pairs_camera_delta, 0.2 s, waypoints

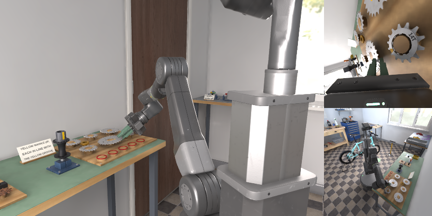R -200 140 1142, -71 64 -30, 49 75 44, 9. Base. Camera 381, 0 -98 -19

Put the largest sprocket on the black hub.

position x=+0 y=-5 z=-1 rotation rx=-1.5 ry=-0.4 rz=+2.0 grip=-9 | base forward=+0 left=+0 turn_left=+0.0
